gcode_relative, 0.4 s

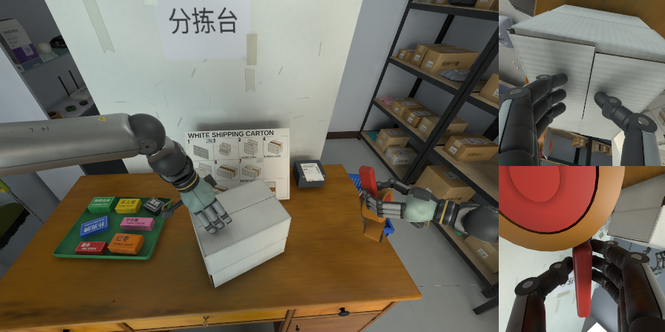R 490 -446 254, 78 56 -28, -62 71 -33, 16, tips 0 -17 144, 23 18 147, 0 16 147, -23 15 146. L 519 1 215, -3 -35 -94, 95 29 -14, 37, tips 0 26 144, 23 -27 146, 0 -29 146, -23 -29 146. Base. Head -11 40. Camera 136 -19 718, 75 -14 -65, -19 -98 0

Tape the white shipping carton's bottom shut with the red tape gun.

T1 G91 G1 X66.8 Y-8.5 Z16.1 A22.8 B11.5 C-10.3 S1.0
T2 G91 G1 X0.0 Y0.0 Z0.0 A0.0 B0.0 C0.0 S41.7
